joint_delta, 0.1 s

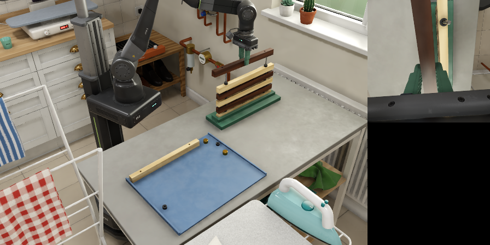R joints -34 36 64 -3 80 -37, 567 246 313, 2 -4 -100, -95 32 -3, 21. Torso joints 509. Base. Camera 1261 -1156 1146, -48 64 -60, 82 57 -4

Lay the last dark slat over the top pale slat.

R456510465499523543479 B500500500
